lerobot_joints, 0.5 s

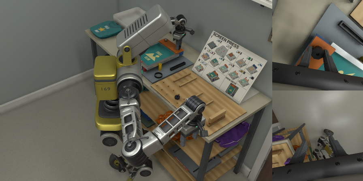R joints 98 91 -73 122 -76 111 90, 298 -389 1056, 0 0 -100, -83 -56 0, 60. L joints 45 75 -39 71 -102 93 136, 405 575 899, 1 0 -100, -57 -82 0, 31. Torso joints 396. Base. Camera 52 -1179 2051, 2 75 -66, 100 -3 -1
{"right_j1.pos": 98.1, "right_j2.pos": 90.5, "right_j3.pos": -73.3, "right_j4.pos": 121.5, "right_j5.pos": -76.4, "right_j6.pos": 111.1, "right_j7.pos": 89.7, "right_grip.pos": 54, "left_j1.pos": 44.6, "left_j2.pos": 75.0, "left_j3.pos": -38.6, "left_j4.pos": 70.5, "left_j5.pos": -102.3, "left_j6.pos": 92.6, "left_j7.pos": 135.5, "left_grip.pos": 28, "t1.pos": 395.6, "forward.pos": 0.0, "left.pos": 0.0, "turn_left.pos": 0.0}

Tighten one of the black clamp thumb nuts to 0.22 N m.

{"right_j1.pos": 98.1, "right_j2.pos": 90.5, "right_j3.pos": -73.3, "right_j4.pos": 121.6, "right_j5.pos": -76.4, "right_j6.pos": 111.1, "right_j7.pos": 89.7, "right_grip.pos": 54, "left_j1.pos": 45.9, "left_j2.pos": 75.5, "left_j3.pos": -40.7, "left_j4.pos": 70.7, "left_j5.pos": -101.6, "left_j6.pos": 92.0, "left_j7.pos": 71.1, "left_grip.pos": 24, "t1.pos": 395.6, "forward.pos": 0.0, "left.pos": 0.0, "turn_left.pos": 0.0}
